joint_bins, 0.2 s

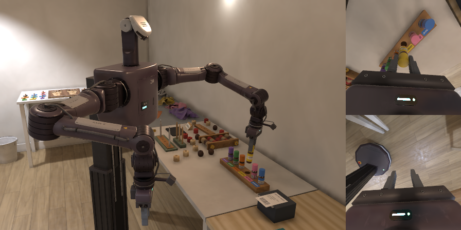R joints 89 91 -103 121 -78 -7 96, 336 -390 190, 0 0 -100, 41 -91 0, 40. L joints 95 43 -116 66 -75 14 -76, 550 362 178, -8 1 -100, -16 -99 1, 28. Torso joints 840. Base. Camera 764 -1115 809, -39 87 -30, 91 41 0

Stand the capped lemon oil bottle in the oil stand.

128 129 128 129 128 128 128 92 109 117 136 102 128 134 171 0 128 128 128 128
